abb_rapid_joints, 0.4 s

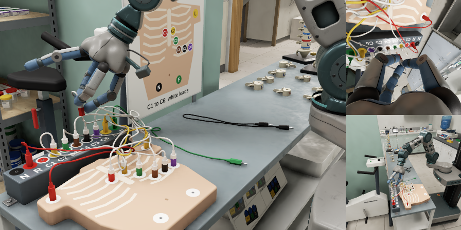R joints 30 -51 23 97 -18 28 -16, 663 198 186, 37 44 -82, 52 64 57, 125, tips 0 -25 161, 10 0 154, 0 119 142, -10 0 154. Torso joints 549. Base. Camera 35 651 459, 58 -72 -39, -78 -63 0
MoveAbsJ [29.9,-51.2,22.9,96.7,-18.2,27.7,-16.2], vmax, fine, tool0;
g_MoveTo 124.8;
Set_thumb [0.0,-25.1,161.4];
Set_index [10.1,0.0,153.8];
Set_middle [0.0,118.7,142.2];
Set_ring [-10.0,0.0,153.7];
Set_torso [549.3];
Set_base [0.0,0.0,0.0];

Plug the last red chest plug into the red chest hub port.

MoveAbsJ [24.2,-55.9,29.5,92.1,-8.1,18.6,-7.9], vmax, fine, tool0;
g_MoveTo 123.2;
Set_thumb [0.0,-23.1,160.8];
Set_index [-0.3,0.0,147.9];
Set_ring [0.3,0.0,147.9];
